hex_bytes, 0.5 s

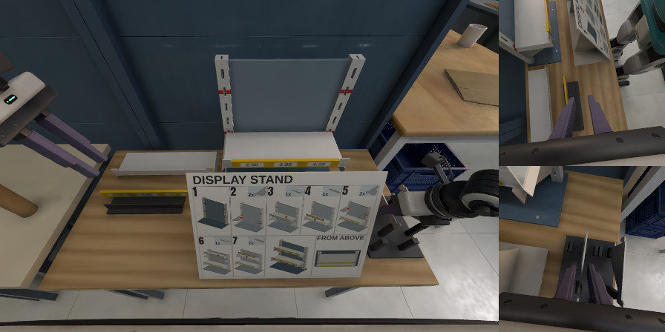R 389 518 254, -1 94 34, 100 0 2, 24. L -318 313 258, 34 94 1, 1 1 -100, 28. Base. Head 0 51. Camera 592, 0 78 63, 100 0 0

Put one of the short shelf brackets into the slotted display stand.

7C27FC887800800800D0D800800800800800800C85800800800800800
